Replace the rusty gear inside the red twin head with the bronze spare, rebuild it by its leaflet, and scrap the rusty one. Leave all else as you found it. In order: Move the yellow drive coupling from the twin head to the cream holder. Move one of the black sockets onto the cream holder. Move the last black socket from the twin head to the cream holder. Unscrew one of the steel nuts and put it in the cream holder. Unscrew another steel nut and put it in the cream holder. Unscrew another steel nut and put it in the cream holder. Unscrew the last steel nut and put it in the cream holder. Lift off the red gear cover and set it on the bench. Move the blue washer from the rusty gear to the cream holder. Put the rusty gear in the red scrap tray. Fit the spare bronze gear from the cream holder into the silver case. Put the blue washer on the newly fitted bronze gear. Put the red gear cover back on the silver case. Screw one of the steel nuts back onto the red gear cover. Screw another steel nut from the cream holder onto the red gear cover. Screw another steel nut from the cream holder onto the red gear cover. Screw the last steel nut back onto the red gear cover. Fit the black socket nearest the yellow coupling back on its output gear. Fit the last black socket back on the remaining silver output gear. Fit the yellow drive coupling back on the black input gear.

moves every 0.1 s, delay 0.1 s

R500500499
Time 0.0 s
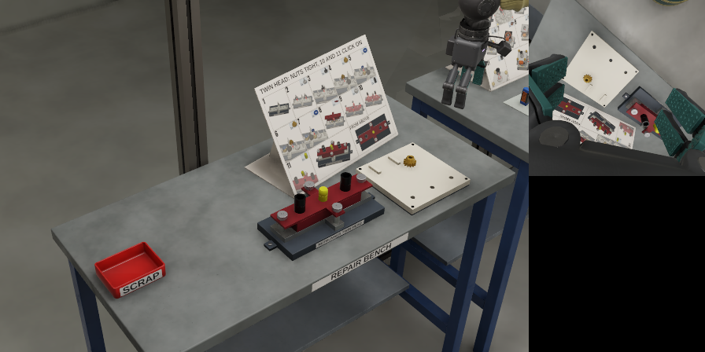C536 R609717629499600501449500414112e728646640

B500500504
B500500514
B500500528
R497500499 B500500541
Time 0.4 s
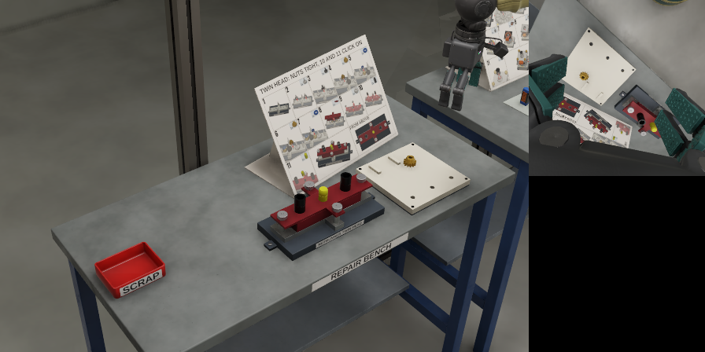C536 R605717626499600501452500412112e726646640

R497500498 B500500553
B500500562
B500500569
R499499498 B500500573
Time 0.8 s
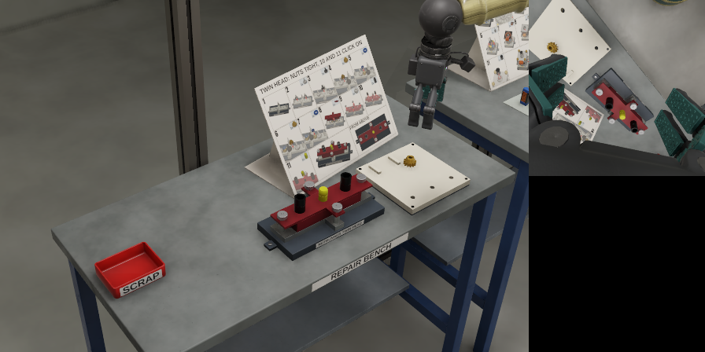C536 R582717605499600500467500406112e701646640

B500500574
B500500572
B500500568
B500500560
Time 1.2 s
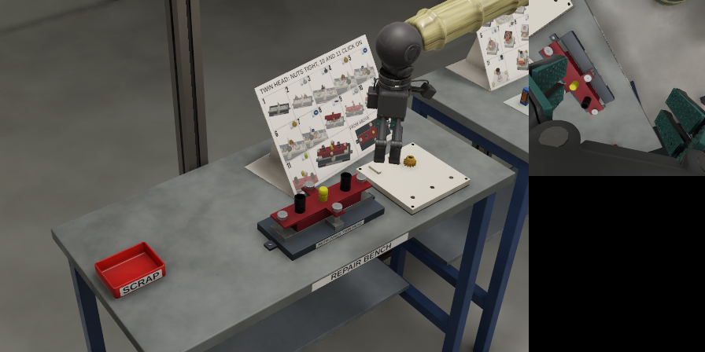C536 R558717573499600501489500401112e666645632

R501500500 B500500550
B500500539
R502499501 B500500525
R501499502 B500500511
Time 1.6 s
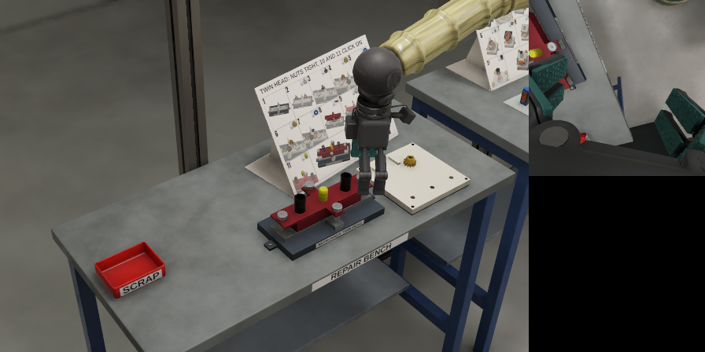C536 R547717550499600501503501400112e643645623

R501499502 B505500502
R501500501 B514500499
B523500499
R497502499 B533500499
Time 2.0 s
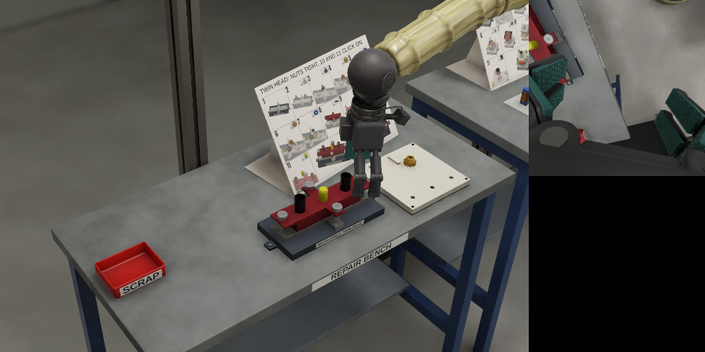C536 R543717549499600500504500400112e638646622

B542500499
B550500499
B557500500
B562500500
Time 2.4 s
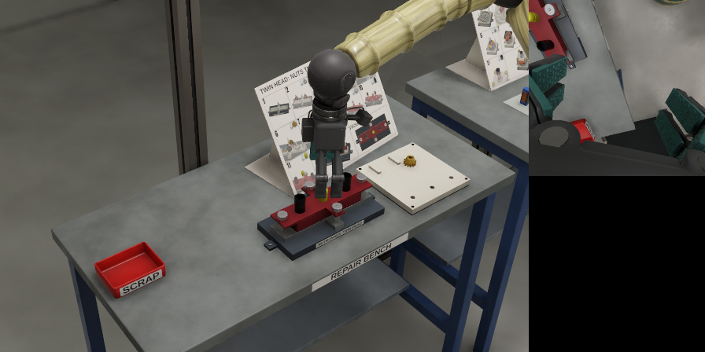C536 R523717548499600500503500400112e621646622

B565500500
B567500500
B567500500
B566500500
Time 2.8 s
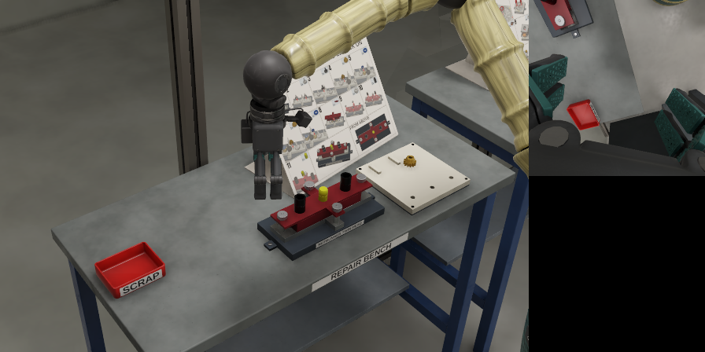C536 R494717547499600500503500400112e593646621

B564500500
B559500500
B552500500
B545500500
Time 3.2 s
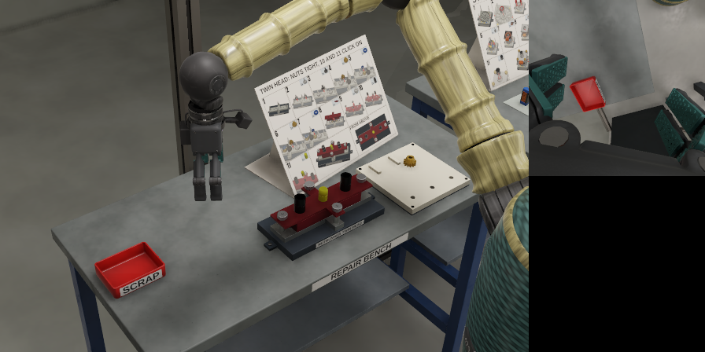C536 R467718547499600500503500400112e565646620

B536500500
B526500500
B516500500
hold
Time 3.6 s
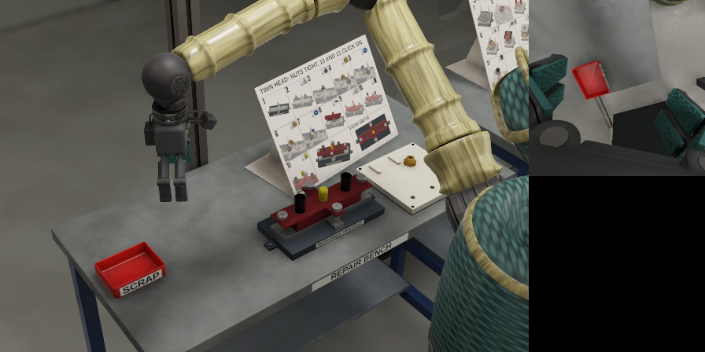C536 R453718546499600500503500400112e549646619

B501500494
B500500484
B500500473
R500500502 B499500463
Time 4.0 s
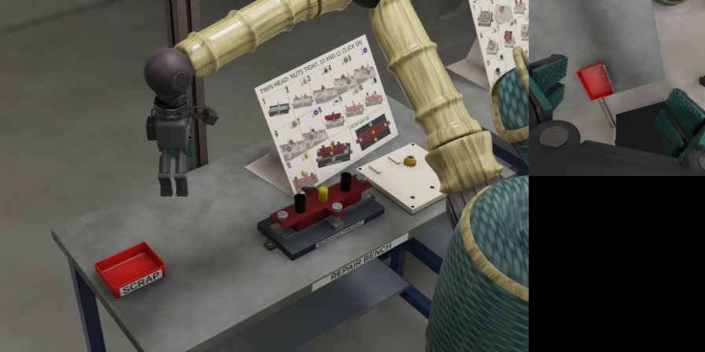C536 R455717551499600501500501400112e550645621

B499500453
B499500445
R501499500 B500500437
R501500500 B500500431
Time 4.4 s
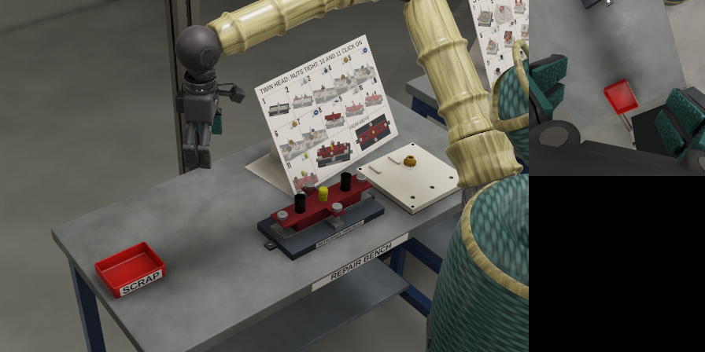C536 R468717576499600501485500401112e571646629

B500500426
B500500423
R501499499 B500500422
B500500422
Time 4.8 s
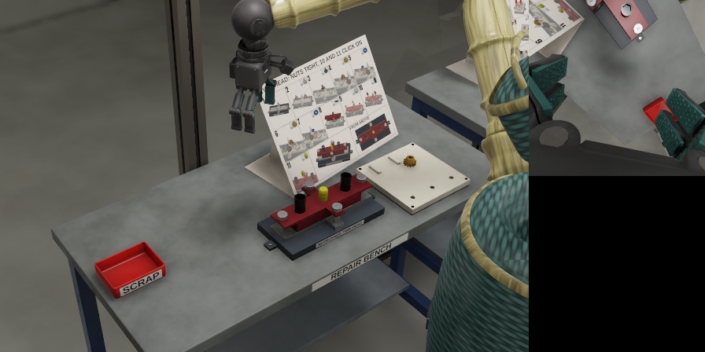C536 R494717608499600500463500407112e606646637

B500500423
B500500425
B500500430
B500500436
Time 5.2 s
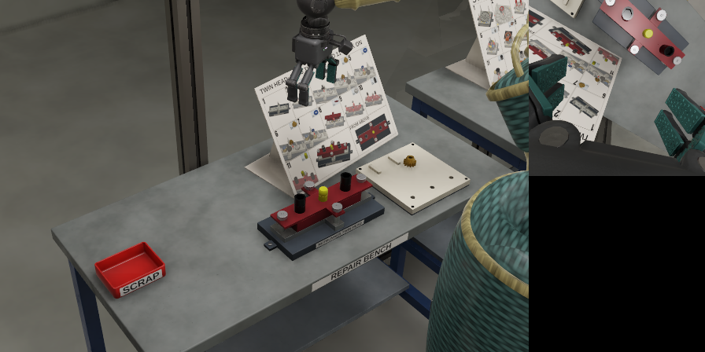C536 R527717634499600501443500418112e643646636

B500500444
B500500452
R498500499 B500500461
B500500472
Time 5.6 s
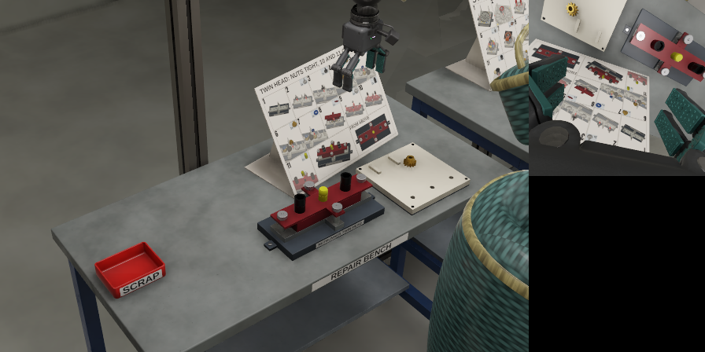C536 R554717647499600501430500428112e670646629

B500500482
R498499499
R498499499
R498500499
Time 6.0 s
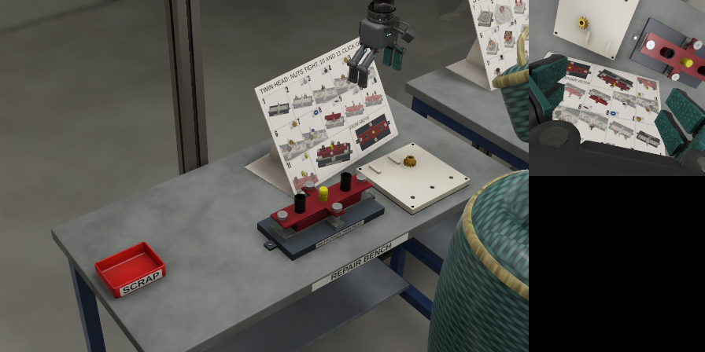C536 R561717649499600501427500432112e679646626

hold
hold
hold
R489500485500493500460
R478499469499486500460
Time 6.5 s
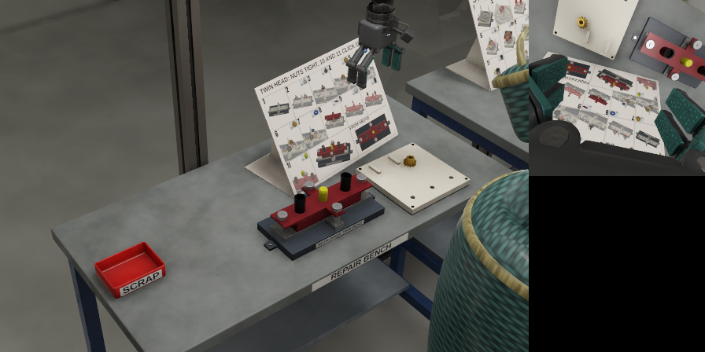C536 R561717649500600501427500431112e678645626

R472499460499478500460e477495502
R471499458500472500460e475499504
R471500459500469500466e473499504
R471500459499468500500e471499503
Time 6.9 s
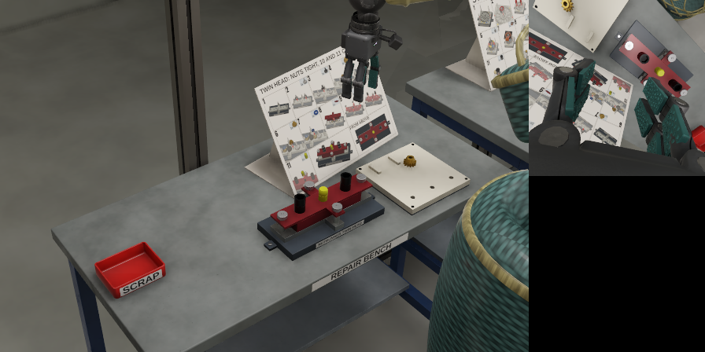C536 R550717634500600500452500412056e669643627

R470501458499469501500e471499503
R471505459500469501500e470501504
R476517465500469501500e471507507
R481530473499468501500e473514511
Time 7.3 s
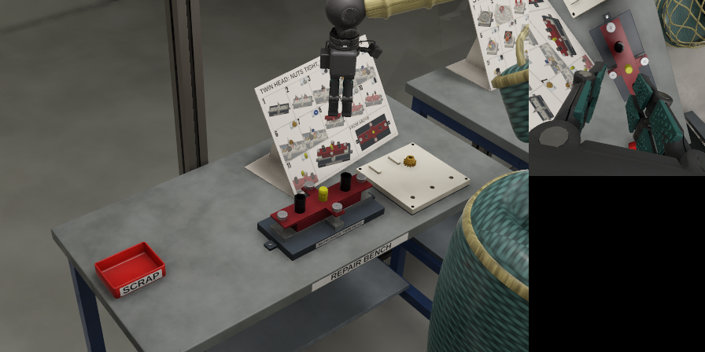C536 R537718616500600501498501400037e655642628

R486541482499468500500e478520516
R491546488499470500500e481524518
R496542494499476501500e488523516
R499533497499482501500e493518513
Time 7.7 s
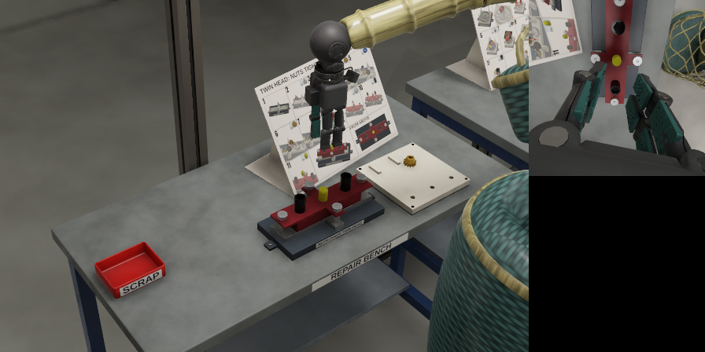C536 R530735607501600500544500410037e644650634

R500518499500491501500e497510507
hold
R500500499500500500500
hold
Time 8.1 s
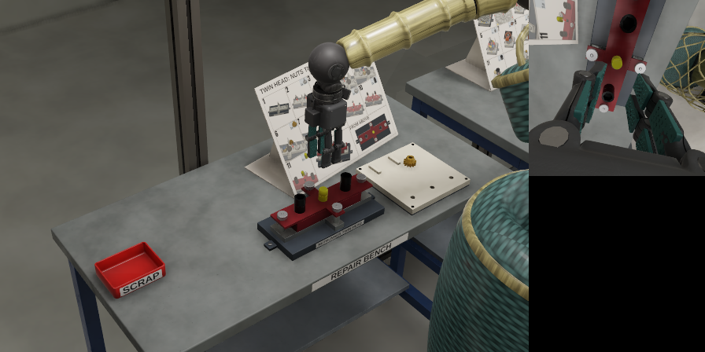C536 R530744606500600500558500419037e642655637

R500502500
R501510502
R502520502501499500500
R502530502e495511507
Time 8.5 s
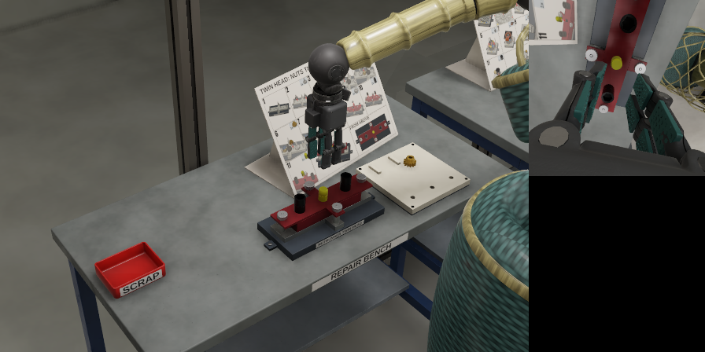C536 R530745607500600500558500419037e642655637

R501536502500498500500e493514509
R501537501e491514508
R500533500e491512506
R500525499e492509504
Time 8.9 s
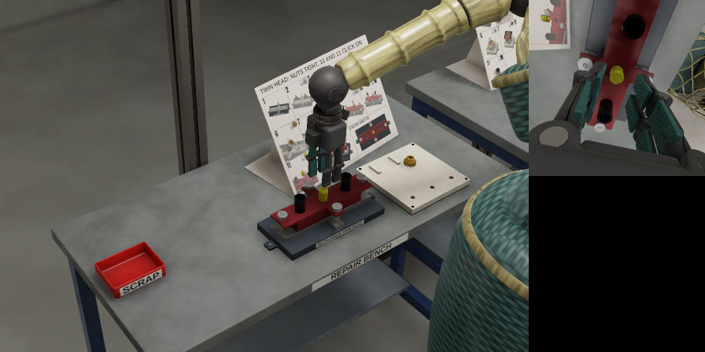C536 R531760607500600500560500420037e639660641

R500519499e494507503
R500517499e494506503
R500516499e494506503
R499509499501499501500e497504502
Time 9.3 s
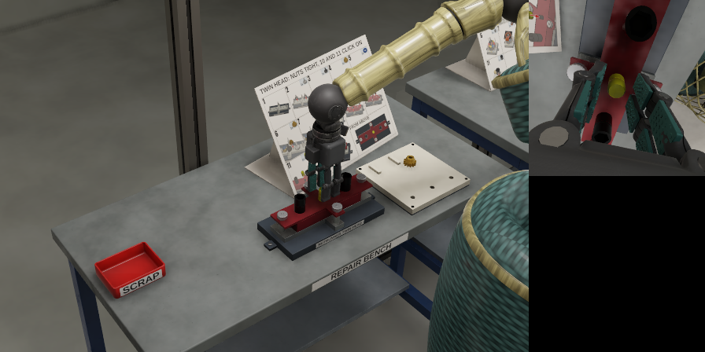C536 R531770607500600500560500420037e635664642

Re499501500
R500500500500500500500
hold
R500500500500500500462
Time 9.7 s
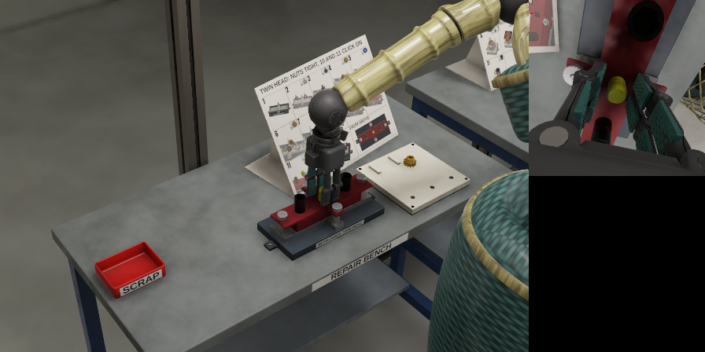C536 R531772607500600501560501420037e635665643

hold
hold
hold
R500499500
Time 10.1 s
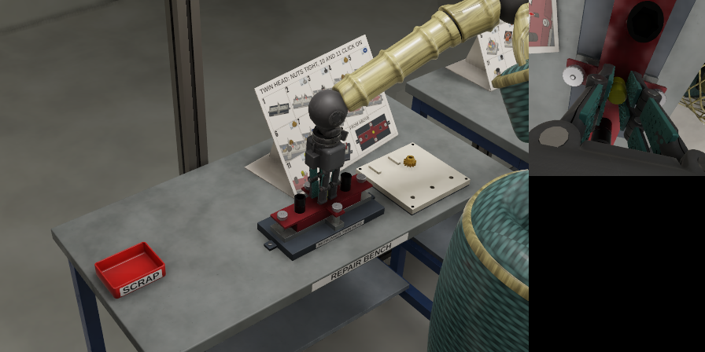C536 R531772607500600501560501420017e635665643

R500495500
R500490499
R499485499
R501479500
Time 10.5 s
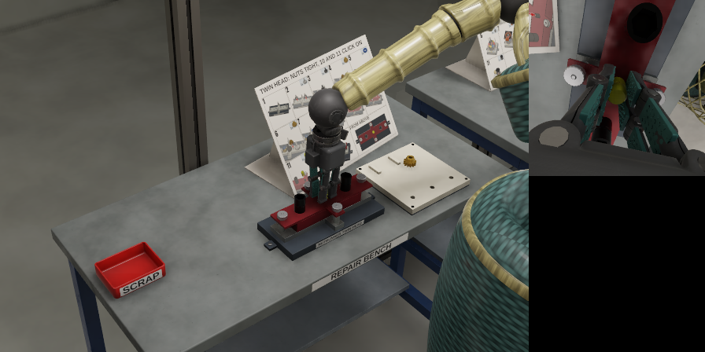C536 R531772607500600501560501420017e635664642

R507473502e516493497
R515471506e527494499
R530476512e540497500
R543485516e551503502
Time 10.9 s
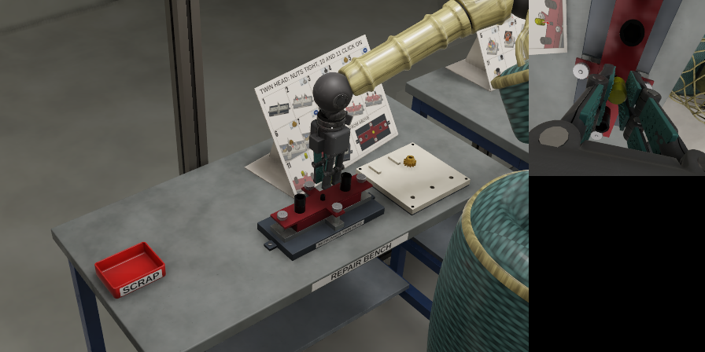C536 R534760609499600501560501420017e643661641

R549494518e557510503
R551499519e558515502
R551501519e558518500
R551500520e559521498
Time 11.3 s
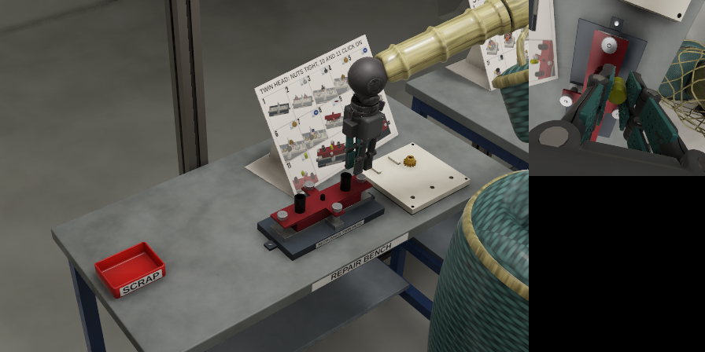C536 R554757616499600501560501420017e668665642

R551500519e559525496
R552501519e560530494
R552501520e559534491
R551501520e557537488
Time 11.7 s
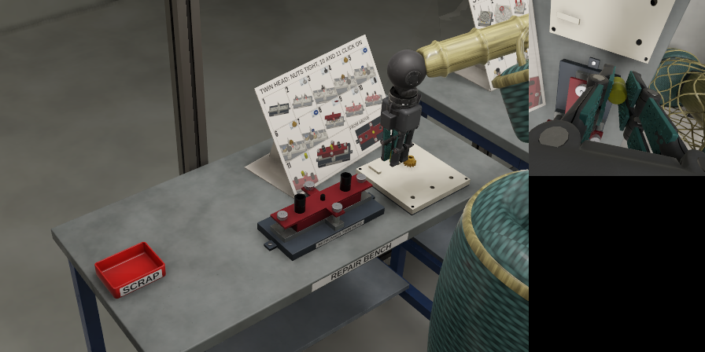C536 R577756625499600501560502420017e695676640

R549503519e553543487
R547509518e548549487
R540523514500500498500
R530536511
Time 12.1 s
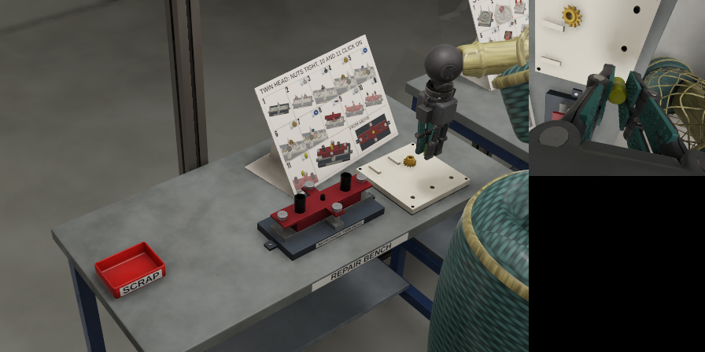C536 R598758633498600501560502420017e720696634

R519544507
R510545503
R504538500
R500529500
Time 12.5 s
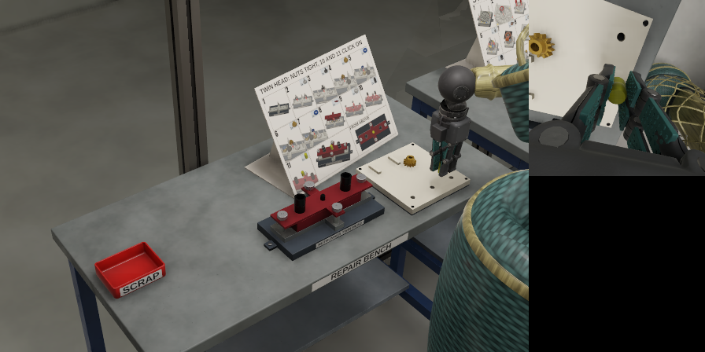C536 R608776637500600500560500420017e728710631

R499520499
R500511499
R500505499
hold
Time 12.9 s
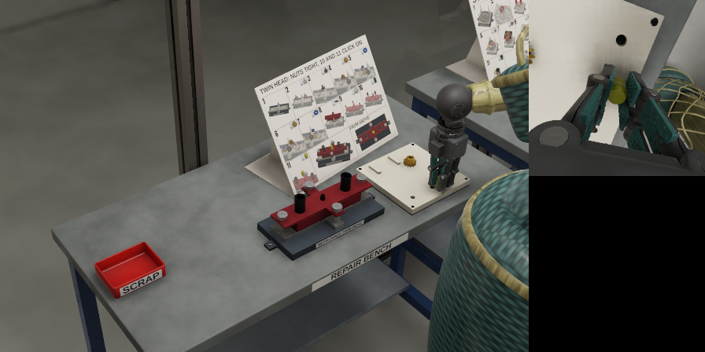C536 R608785637500600501561501420017e727712632

hold
R500503500500500500521
hold
hold
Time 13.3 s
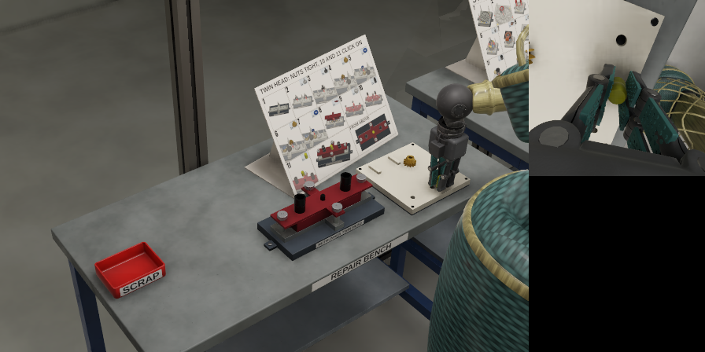C536 R608785637500600501561501420017e728712632

R499500499
hold
hold
R500491500
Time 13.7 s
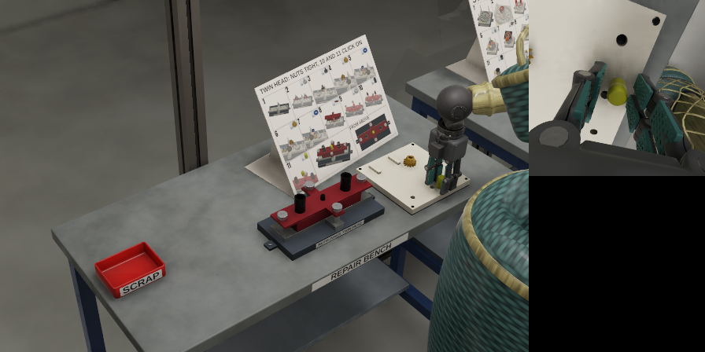C536 R608786637500600501561501420038e727712632

R500478500
R497465499
R493456498
R484455496e486472505
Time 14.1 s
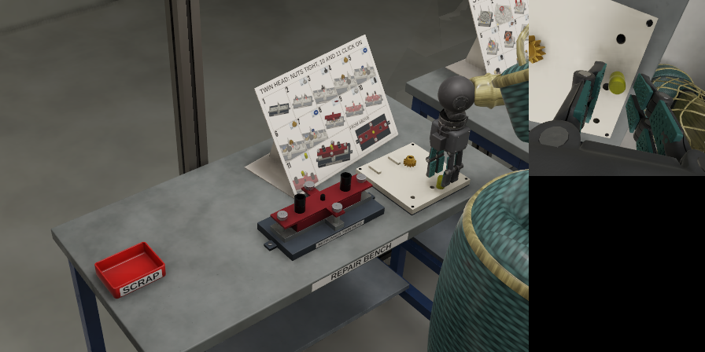C536 R608777637499600501560501420038e728710631

R473462492e473460510
R462474488e460450513
R452487485e449448515
R447496484e441454516
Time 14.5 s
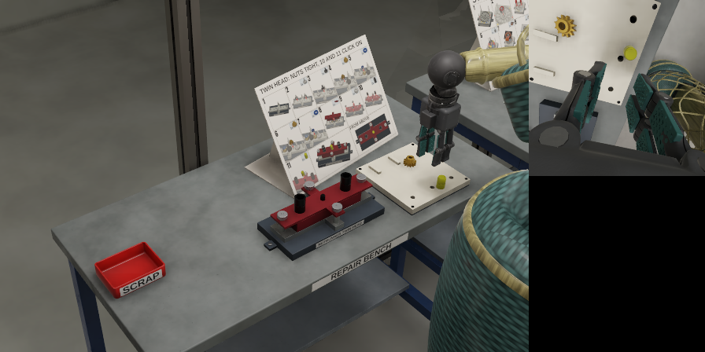C536 R597761633500600501560501420038e717694635

R446500484e438460514
R447500484e438465510
R446500483e438471508
R445500483e438477506
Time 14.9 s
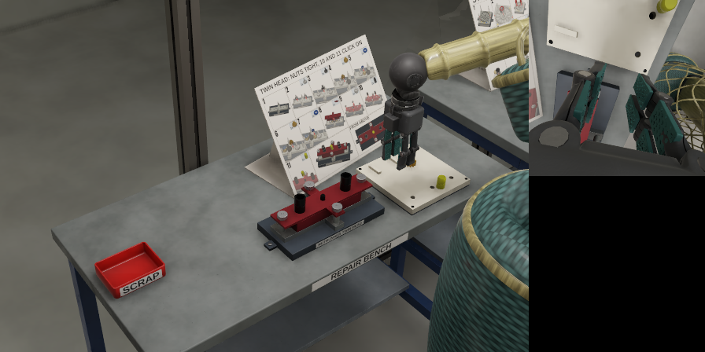C536 R574760627501600501560500420038e690675641

R445501484e439481504
R452504486e445487502
R462509489e457493502
R476514493e471500502
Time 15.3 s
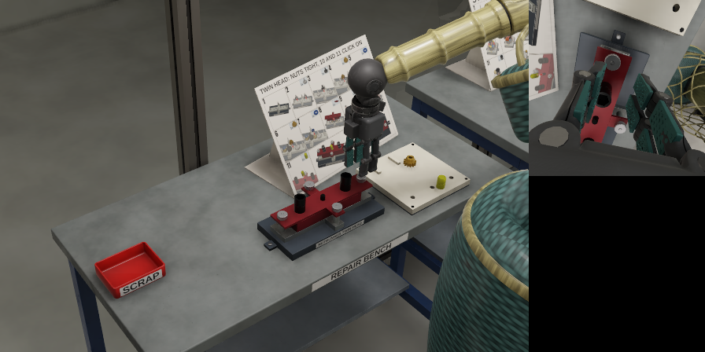C536 R551761620501600501560500420038e663666643

R490518497e486505503
R499521499e493508504
R501520500e496508505
R500516500e497507504
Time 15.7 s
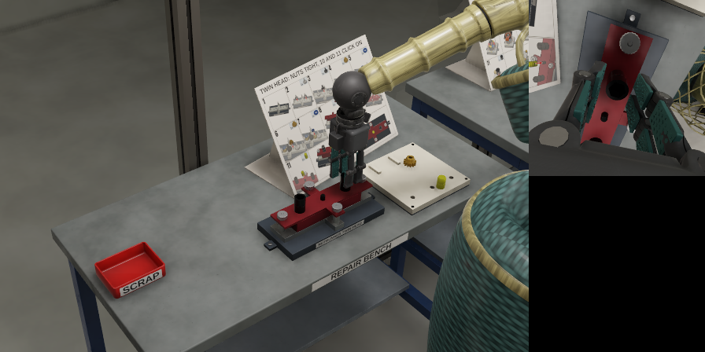C536 R545768618500600501560500420038e654667644

hold
hold
R501499500
hold
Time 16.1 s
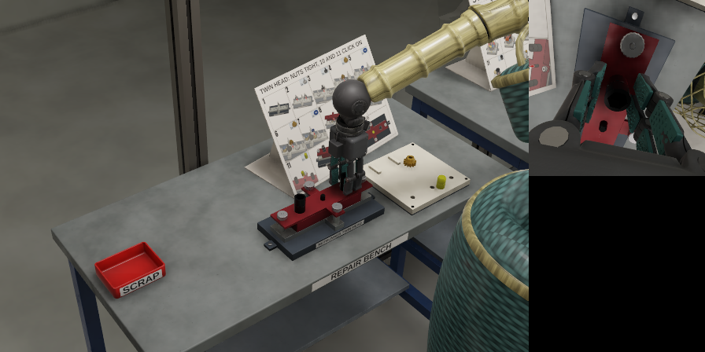C536 R545772618500600501561501420038e653668645

R500500500500500500462
hold
hold
hold
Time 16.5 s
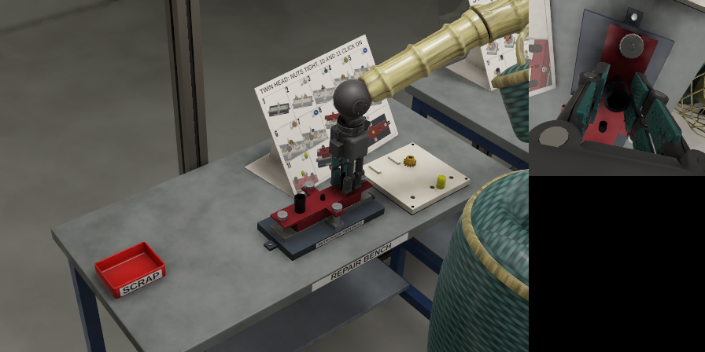C536 R545772618500600501561501420024e653668645

hold
hold
R499497500
R499493500
R499488499
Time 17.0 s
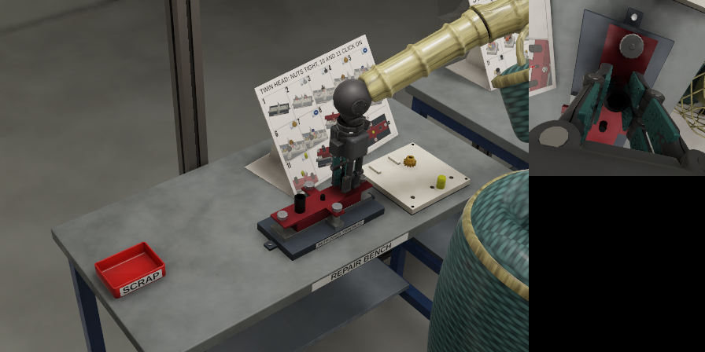C536 R545772618500600501561501420023e653668645

R499483499
R504483503
R512484510e521501499
R523486519e534507501
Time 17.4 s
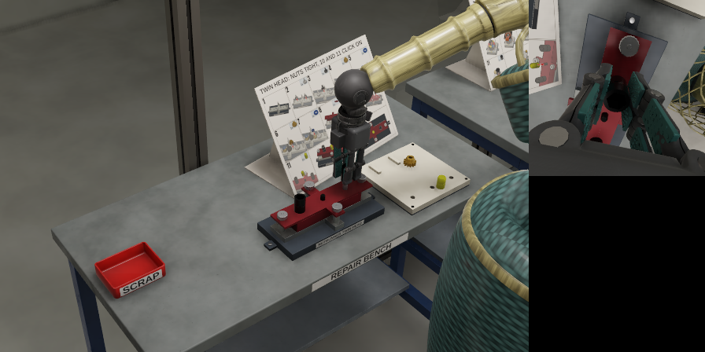C536 R546765619500600501561501420023e656666644

R534492528e544512501
R540497533e550516500
R541499534e550519498
R541500533e548520496
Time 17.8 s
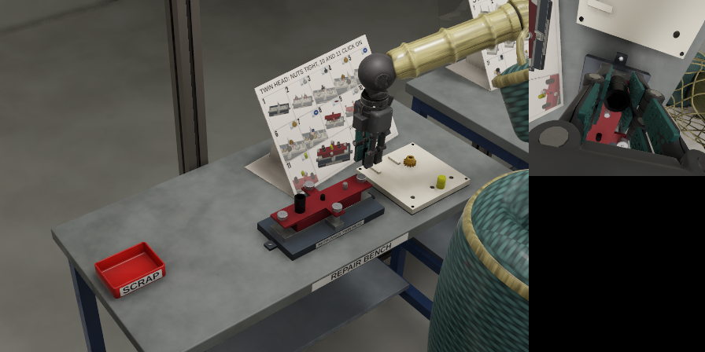C536 R561762632499600500560501420023e674671644

R541500533e546522495
R541500533e544523494
R541500534e543525493
R541500534e541527491
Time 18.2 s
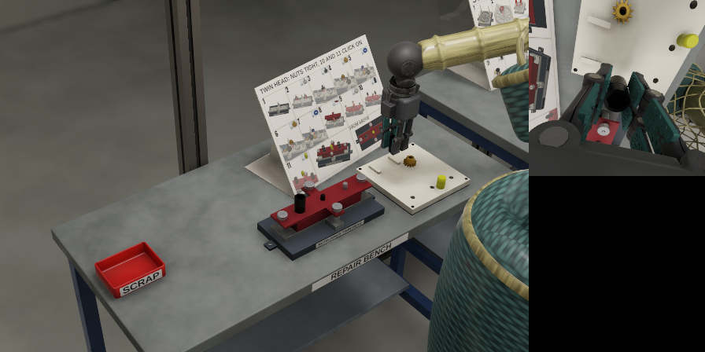C536 R579762646499600501561501420023e696681642

R541501534e539528490
R539506532
R535515528
R526527522
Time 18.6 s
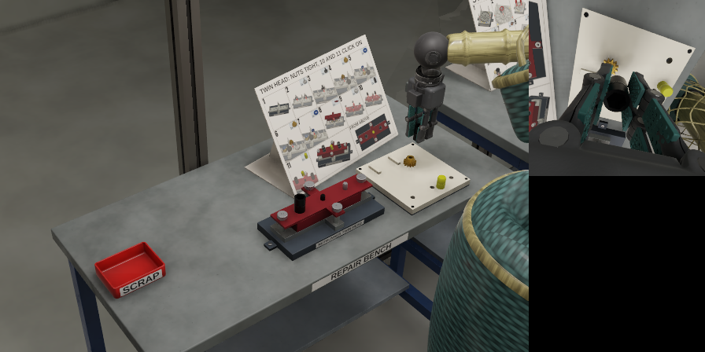C536 R597764661499600501560501420023e713694637

R516537513
R508538506
R503532501
R500523499
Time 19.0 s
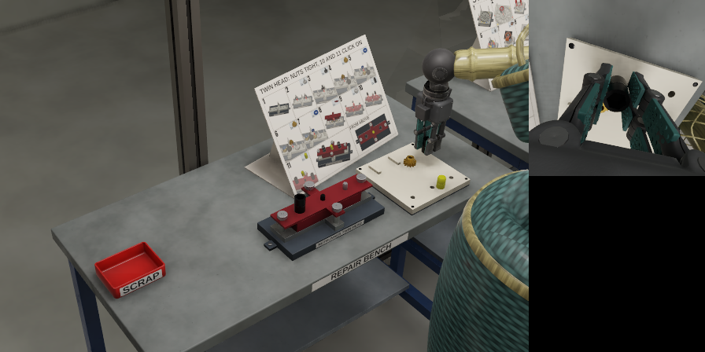C536 R603779666500600501561501420023e719702636

R499514499e499505502
R500507500e500505501
R499503500
hold
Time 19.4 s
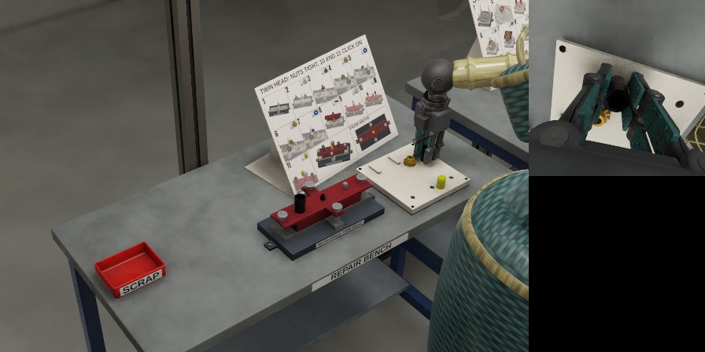C536 R603784666500600501561501420023e718704637

hold
R500502499500500500514
hold
hold
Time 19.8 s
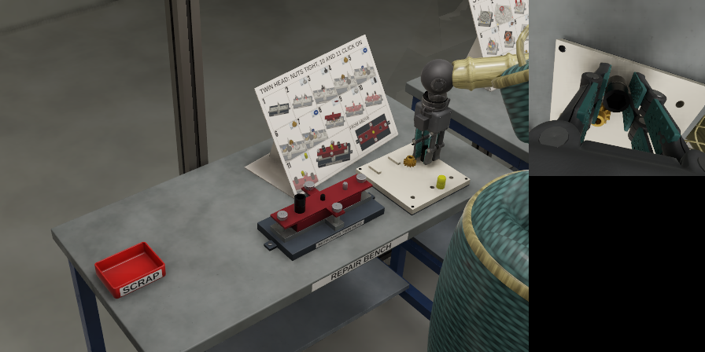C536 R603785666500600501561501420035e718704637

hold
R499491499
R499478500
R499465499
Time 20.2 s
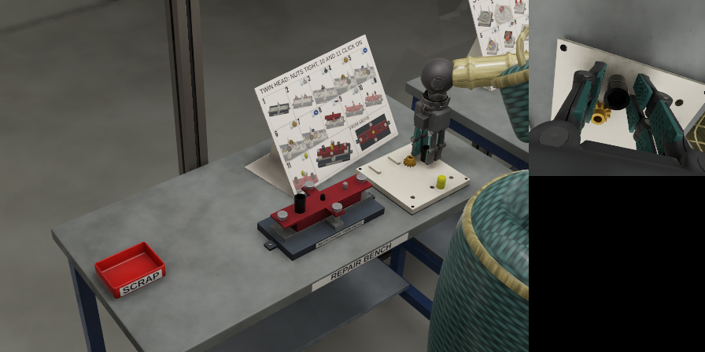C536 R603783666500600501561501420037e718703637

R496457496
R488457490
R478462483e483477504
R469474475e475473507
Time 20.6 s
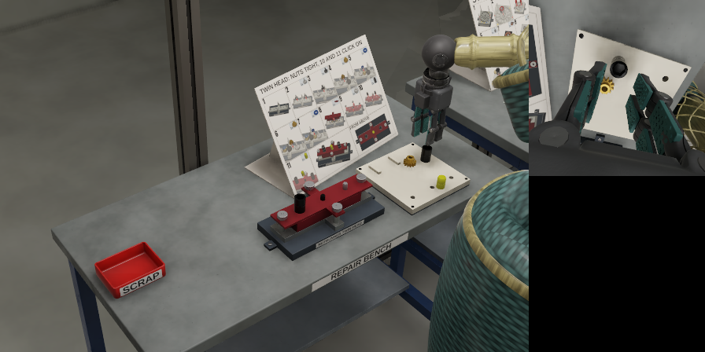C536 R599765663499600501561501420037e718698636

R462487470e467470509
R458496467e461470510
R457499465e458472510
R458500465e457474508
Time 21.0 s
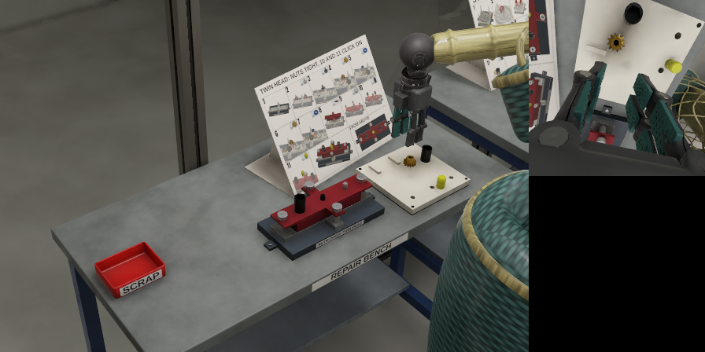C536 R583760650500600501561501420037e704686640

R457500465e454475507
R457500465e452476505
R457499466e452478504
R457500466e451481502
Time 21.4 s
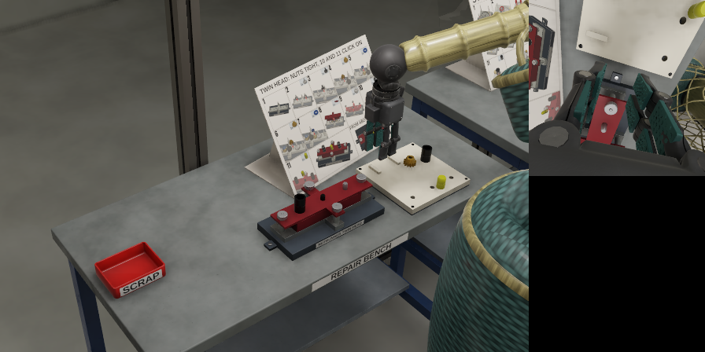C536 R565760635501600501561501420037e683674643

R457500465e450482500
R458500465e449485499
R458499465e449485497
R457500466e448487495
